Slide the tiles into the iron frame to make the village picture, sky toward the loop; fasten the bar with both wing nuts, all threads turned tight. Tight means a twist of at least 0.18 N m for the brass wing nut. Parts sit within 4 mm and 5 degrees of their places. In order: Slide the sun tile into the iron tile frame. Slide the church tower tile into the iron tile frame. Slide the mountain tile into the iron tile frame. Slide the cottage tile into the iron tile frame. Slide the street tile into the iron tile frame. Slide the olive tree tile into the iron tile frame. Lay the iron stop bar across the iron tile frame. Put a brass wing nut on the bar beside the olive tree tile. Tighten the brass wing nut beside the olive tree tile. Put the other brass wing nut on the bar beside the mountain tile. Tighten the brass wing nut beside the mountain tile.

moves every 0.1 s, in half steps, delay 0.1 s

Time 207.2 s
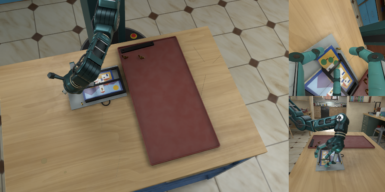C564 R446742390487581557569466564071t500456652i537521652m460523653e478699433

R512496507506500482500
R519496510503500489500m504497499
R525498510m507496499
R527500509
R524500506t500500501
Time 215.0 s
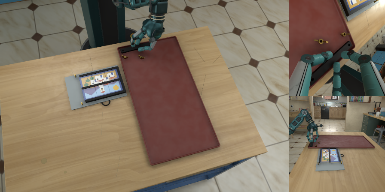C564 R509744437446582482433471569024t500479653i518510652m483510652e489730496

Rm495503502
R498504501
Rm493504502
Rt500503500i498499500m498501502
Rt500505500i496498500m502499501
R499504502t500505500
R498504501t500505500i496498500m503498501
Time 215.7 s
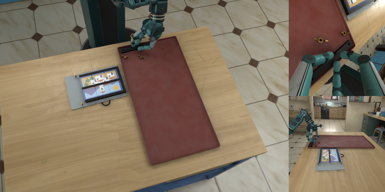C564 R509744437446582481433471569018t500482653i516509652m486508652e489730497

Rt500505500i496498500m503499501
Rt500505500i496498500m503499501
Rt500505500i496498500m503498501
Rt500503500i496498500m503498501
Rt500500499i496497500m504498500
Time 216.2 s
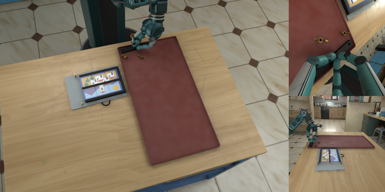C564 R509745437446582481433471569006t500488653i511506653m491505652e488730497

Rt500500499i496497500m499500500
Ri495497500
Rt500504499i496498498m504498498
Rt500509496i491495493m511494494
Rt500510495i490494492m512493493
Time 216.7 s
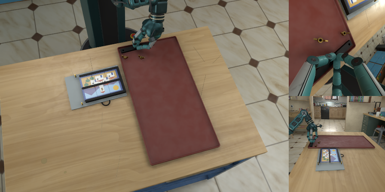C564 R509745437445582481433471569001t500489652i506504653m493504652e488730497

Rt500509495i489494492m512493492
Rt500510495i487492491m514492491
Rt500509496i488493492m513492492
Rt500497501i498499501m502499501
Rt500503499i494497497m505497497
Rt500504498i493496496m507496496
Rt500503499i495497497m504498498
Rm504498498
Ri496498498
Rt500503499
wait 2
R501502502500506500500
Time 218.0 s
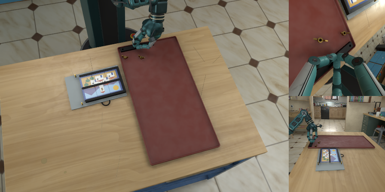C564 R509745437445582481433471569000t500491652i507504653m494504652e488730497

R501506504500510500500
R502508499
R503508495t500510495i488493492m511494493
R504508491t500515491i481489486m518490487
R505508486t500515491i480488485m519489487
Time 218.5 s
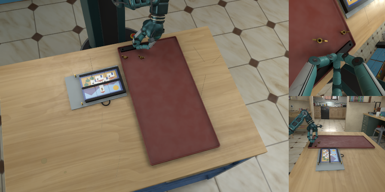C564 R509745437444582484437471572000t500492652i507504652m495503651e489730497

R506506484t500515491i479488485m520489486
R504506484t500516491i478487484m520488486
R503506487t500516490i477487483m521488485
Rt500517489i477486482m522487483
hold
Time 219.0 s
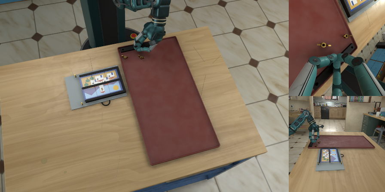C564 R510745434445582484437471572000t500493651i506503652m495503651e491730495

Rt500517490m522487484
Rt500514491i480488485m519489486
Rt500507496i488493492m511494493
R499504498t500503497i493496495m506496496
R499500498t500498499i498499497m501500498
R501494498t500489500i509505499m490506500
R511488501t500484501i516509500m483510501
R520484507t500486501i515509501m484509502
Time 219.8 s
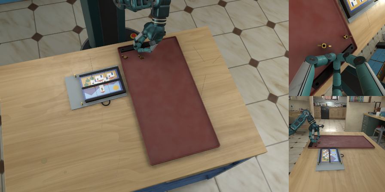C564 R510745434445582484437471572008t500485651i510506651m490506650e492730494

R536486511t500492501i510506502m490506502
R545492515i504502501
R549496514m499500500
R547498513t500501500i499500500
R535498509t500501500
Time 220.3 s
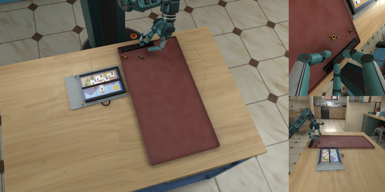C564 R521742437445582483436471572035t500474652i522513652m478513652e498729491

R520498507m501500500
R509500504
hold
Ri499500500
hold
R500500500500498500500
R500504500
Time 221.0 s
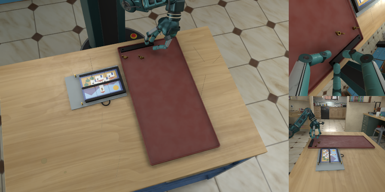C564 R525742439445582484436471572033t500475652i521512652m478512652e501728489

R500508500502498499500
R498510501
R498510499
R500508500
R502504499
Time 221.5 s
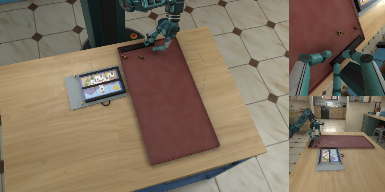C564 R525744438445582484435471571033t500475652i521512652m478512652e500729490

R501502496
R503502489
R505500486m499501501
R504500484
R502502485
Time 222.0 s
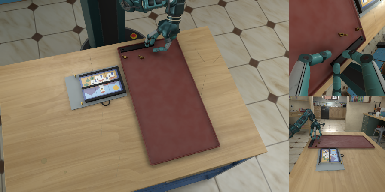C564 R526744437445582484435471571032t500475652i521512652m479512652e501728489

R502502483m499500501
R503502481
R503502481
R501502481
R502502483
